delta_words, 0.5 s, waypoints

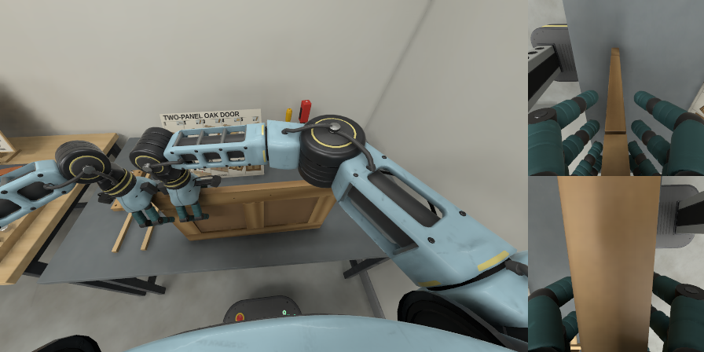R -182 444 245, 8 100 1, 9 1 -100, 35, tips 18 -26 131, 19 26 131, -19 26 131, -19 -26 131. L -275 448 237, 27 96 4, -9 -2 100, 36, tips 18 26 131, 19 -26 131, -19 -26 131, -19 26 131. Base. Camera 667, 0 78 63, 100 0 0

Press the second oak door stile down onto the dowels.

R right 3 down 22 away 3 tipright 2t500499500i500500500m500501500r500499500 L left 1 down 21 away 2 tipnear 1 open 1t500500500i500500500m500500500r500501500 B500499500
